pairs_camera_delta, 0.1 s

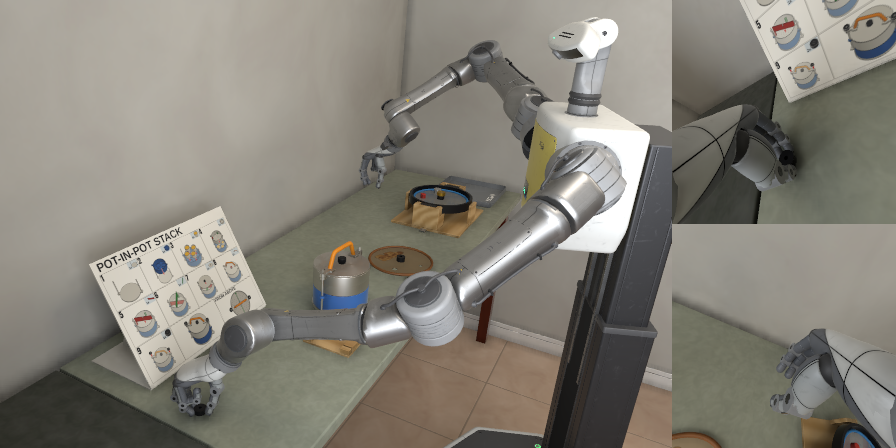R 123 -141 1911, -4 92 39, -68 -31 66, 34, tips 14 25 134, 25 76 136, 7 75 136, -11 44 71. L -279 377 1159, -4 92 39, 99 8 -10, 18, tips 16 -33 134, 26 -67 136, 7 -67 135, -11 -44 63. Base. Camera 822, 4 -92 -39

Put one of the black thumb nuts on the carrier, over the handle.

R: position x=+0 y=+0 z=+0 grip=+1 thumb thumb_x=+0 thumb_y=+0 thumb_z=+0 index index_x=+0 index_y=+0 index_z=+0 middle middle_x=+0 middle_y=+0 middle_z=+0 ring ring_x=+0 ring_y=+0 ring_z=+0 | L: position x=+1 y=-7 z=-3 rotation rx=+0.0 ry=+0.1 rz=-0.1 grip=-15 thumb thumb_x=+1 thumb_y=-15 thumb_z=-4 index index_x=-2 index_y=+8 index_z=-2 middle middle_x=+0 middle_y=+7 middle_z=-2 ring ring_x=+0 ring_y=-1 ring_z=-2 | base forward=+0 left=+0 turn_left=+0.0
